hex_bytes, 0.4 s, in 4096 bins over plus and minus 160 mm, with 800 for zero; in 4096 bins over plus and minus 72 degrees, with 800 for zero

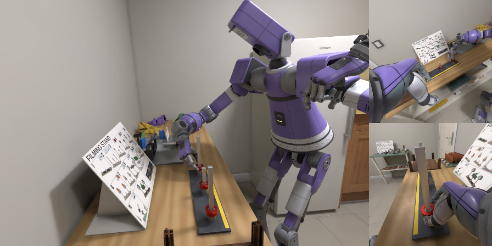R 37 432 852, 55 81 -20, -35 0 -94, 20, tips 14 23 124, 16 71 125, 7 45 63, -10 43 56. L 381 120 568, 1 97 25, 100 0 -6, 29, tips 15 -16 124, 15 -78 125, 7 -43 74, -10 -40 66. Base. Camera 1283, -2 25 97, 100 6 0

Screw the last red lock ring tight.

7F27F2808739801919F358098377E68097E17FD800800800800800800800800800800800800B17800800800800800800800800800800800800800800800
